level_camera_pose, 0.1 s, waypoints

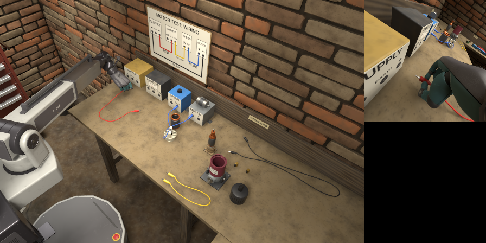R -315 1076 1252, 11 99 13, 77 0 -64, 0, tips 18 37 104, 19 58 104, 7 33 74, -8 29 67, -17 31 59. Base. Camera 1957, 1 74 68, 100 -1 0
R421769563511599513577500436000t500500500i500500500m500500500r500500500l500500500 B500500500

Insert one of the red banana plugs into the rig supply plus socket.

R427769570511598513576500435001t500502498i501496498r500500499l501500501
